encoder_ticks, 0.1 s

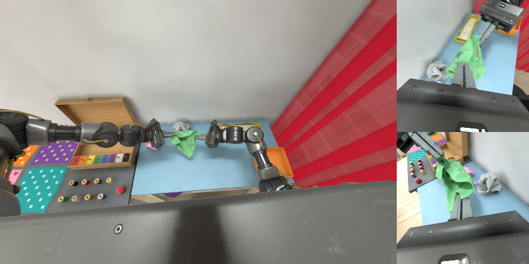R joints 13 9 -9 96 -71 -28 22, 492 -36 211, 32 80 -51, 93 -37 2, 2. L joints 75 43 -121 111 2 -12 53, 498 95 255, 34 -74 -57, -94 -25 -23, 3. Torso joints 916. Base. Head -5 57. Camera 120 -6 839, 54 -5 -84, -9 -100 0
2190,2147,1948,3146,1240,1724,2302,2,2903,2532,674,3308,2076,1912,2645,3,916,0,0,2048,1992,2697

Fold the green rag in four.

2272,2218,1864,3200,1190,1731,2462,0,2856,2519,682,3263,2114,1950,2661,0,916,0,0,2048,1994,2697
